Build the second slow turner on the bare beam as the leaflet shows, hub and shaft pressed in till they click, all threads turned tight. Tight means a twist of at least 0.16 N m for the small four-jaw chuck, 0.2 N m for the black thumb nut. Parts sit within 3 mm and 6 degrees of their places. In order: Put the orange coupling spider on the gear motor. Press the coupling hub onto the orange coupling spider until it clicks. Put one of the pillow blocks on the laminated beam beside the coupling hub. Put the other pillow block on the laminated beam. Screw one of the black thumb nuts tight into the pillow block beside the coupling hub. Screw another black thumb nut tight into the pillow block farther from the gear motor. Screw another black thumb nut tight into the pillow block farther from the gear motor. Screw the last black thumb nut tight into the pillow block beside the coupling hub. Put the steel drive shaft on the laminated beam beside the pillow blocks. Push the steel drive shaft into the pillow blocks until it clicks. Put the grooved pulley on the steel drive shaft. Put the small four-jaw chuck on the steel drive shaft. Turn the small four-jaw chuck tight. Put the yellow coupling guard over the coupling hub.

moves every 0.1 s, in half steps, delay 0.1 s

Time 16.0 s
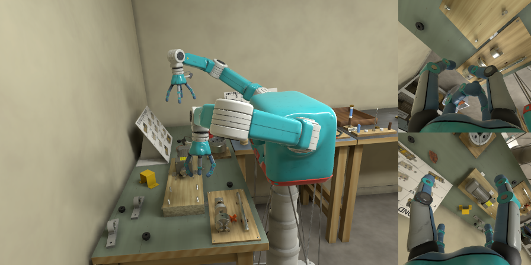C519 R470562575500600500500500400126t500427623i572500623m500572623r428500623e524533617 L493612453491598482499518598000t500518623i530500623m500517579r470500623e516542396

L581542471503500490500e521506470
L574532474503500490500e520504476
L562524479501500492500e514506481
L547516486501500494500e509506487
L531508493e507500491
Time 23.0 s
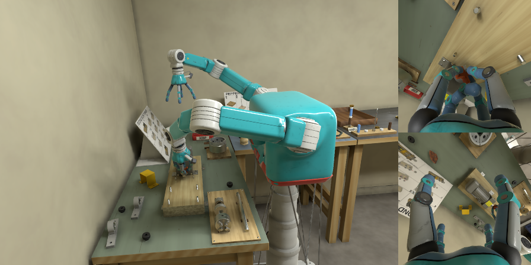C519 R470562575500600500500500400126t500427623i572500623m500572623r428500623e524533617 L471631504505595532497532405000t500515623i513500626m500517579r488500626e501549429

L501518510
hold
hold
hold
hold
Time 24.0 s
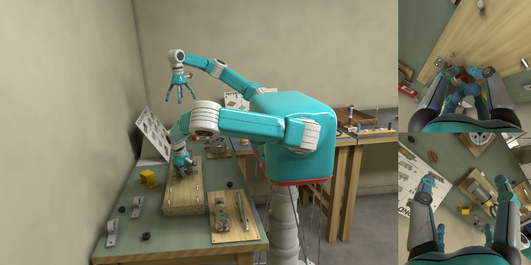C519 R470562575500600500500500400126t500427623i572500623m500572623r428500623e524533617 L471634505504594533499533405000t500515623i513500626m500517579r488500626e500551431

L499502486
L499500492
L500498496
hold
hold
hold
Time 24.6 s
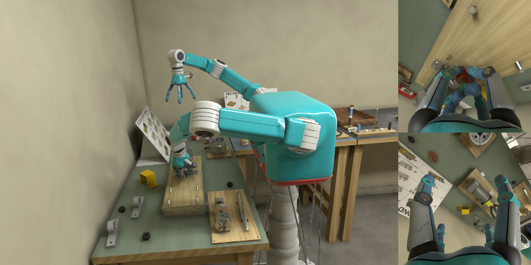C519 R470562575500600500500500400126t500427623i572500623m500572623r428500623e524533617 L470635503503595532498532405000t500515623i513500626m500517579r488500626e500551429

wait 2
L502498500504498500500
L500502502514498501500
L500502504516498501500
L501500506
L501498508
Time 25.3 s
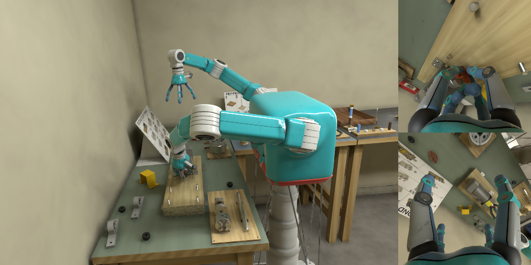C519 R470562574500600500500500400126t500427623i572500623m500572623r428500623e524533617 L470636503502592538499538408000t500515623i513500626m500517579r488500626e500552426

L503498510
hold
L502498502
L500500500
L502502500
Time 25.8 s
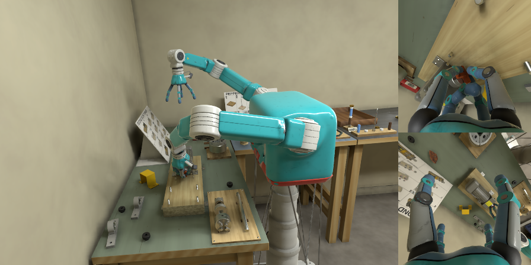C519 R470562575500600500500500400126t500427623i572500623m500572623r428500623e524533617 L470636505502592539499539408000t500515623i513500626m500517579r488500626e500553427

L502500500498500500500
L502498502492500499500
L502498504484500499500
L501498506480500500500
L501496506478500500500
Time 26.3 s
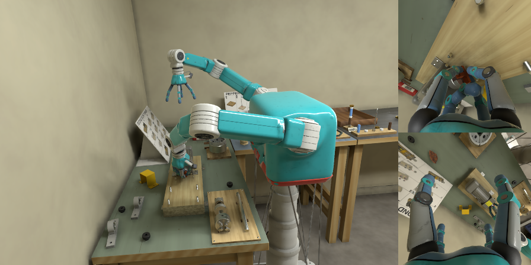C519 R470562575500600500500500400126t500427623i572500623m500572623r428500623e524533617 L470636505503594534500534406000t500515623i513500626m500517579r488500626e500552431

L501498508480500498500
L501498508482500498500
L501496508486500501500
L501496508492500501500
L501498508
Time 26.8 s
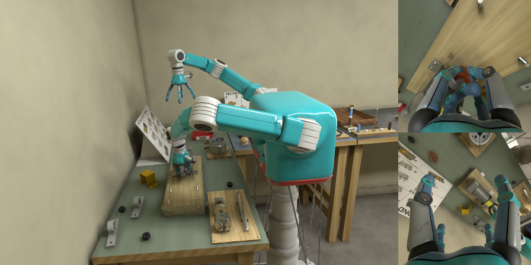C519 R470562575500600500500500400126t500427623i572500623m500572623r428500623e524533617 L470636506503598518500518402000t500515623i513500626m500517579r488500626e501550441

L501498506
L502498504
L502498504
L502498504
L502498504
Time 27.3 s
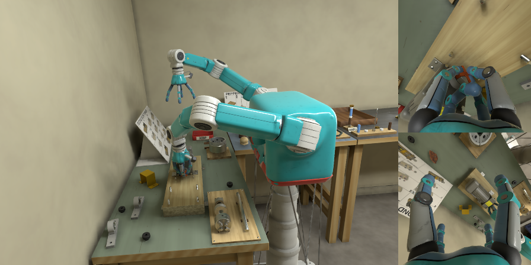C519 R470562575500600500500500400126t500427623i572500623m500572623r428500623e524533617 L470636508503599516500516401000t500515623i513500626m500517579r488500626e501550443

hold
L501498506
hold
L502498500
hold
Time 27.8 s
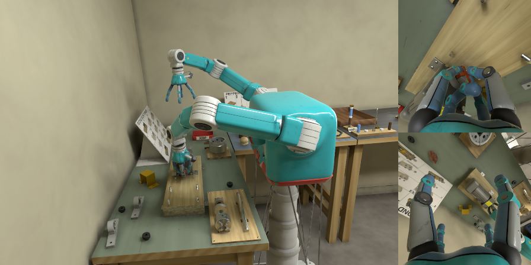C519 R470562574500600500500500400126t500427623i572500623m500572623r428500623e524533617 L470636508503599516500516401000t500515623i513500626m500517579r488500626e501550444

hold
hold
hold
hold
Lt500507499i498500498r502500498
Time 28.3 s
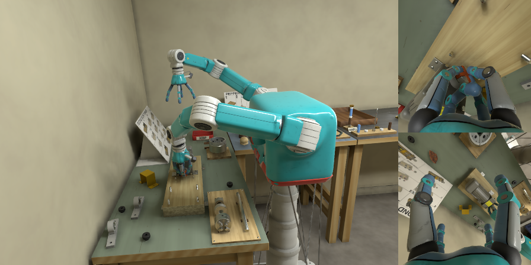C519 R470562575500600500500500400126t500427623i572500623m500572623r428500623e524533617 L470636508503599516500516401000t500515623i513500626m500517579r488500626e501550443

Lt500508500i511500500r489500500
hold
Li511500499r489500499
Li511500501r489500499
Li506500501r487500500
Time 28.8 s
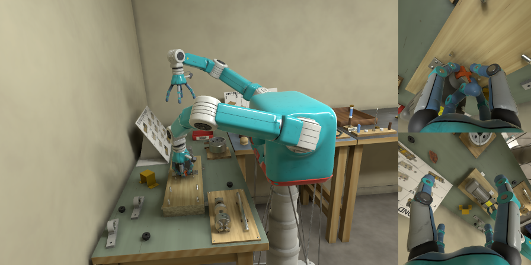C519 R470562575500600500500500400126t500427623i572500623m500572623r428500623e524533617 L470636508503599516500516401000t500523623i522500626m500517579r479500625e501550443

L500496500i504500500r493500500
Li502500498r498500500
Lr501500499
Li501500498
Li501500499
